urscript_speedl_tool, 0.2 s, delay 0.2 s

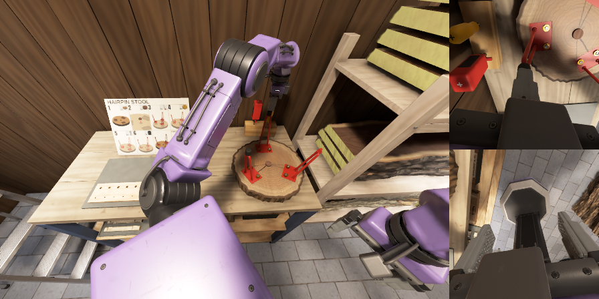R 283 386 47, 0 100 0, 53 0 -85, 94. L 214 393 597, -1 100 0, -24 0 -97, 0. Base. Head 58 49. Camera 663, 0 75 66, 100 0 0

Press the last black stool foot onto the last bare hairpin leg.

speedl(in_tool([0.000, 0.000, 0.000, 0.00, 0.00, 0.00]), a=5) # right
rq_move(0) # right
speedl(in_tool([-0.177, 0.105, 0.029, 0.01, 0.00, -0.56]), a=5) # left
rq_move(254) # left
set_base([0.000, 0.000, 0.00])
set_head([0.00, 0.00])
